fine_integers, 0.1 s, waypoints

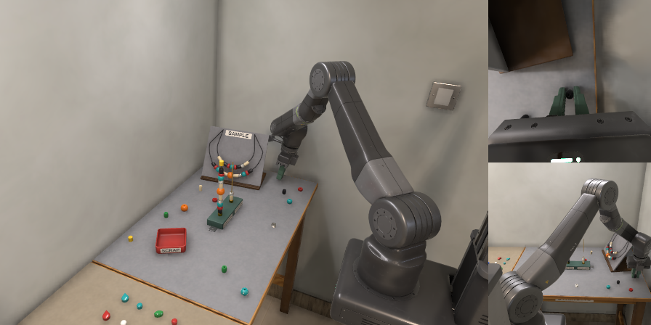R 500 -473 20, 18 0 -98, 0 -100 0, 14. Base. Camera 162 775 748, 33 -82 -47, -91 -40 5
50008,-47261,1989,-31249,-8,-2767,1442,0,0,0

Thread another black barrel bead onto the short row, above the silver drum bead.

50219,-44803,4981,-31264,-21,-2776,1062,51,30,7
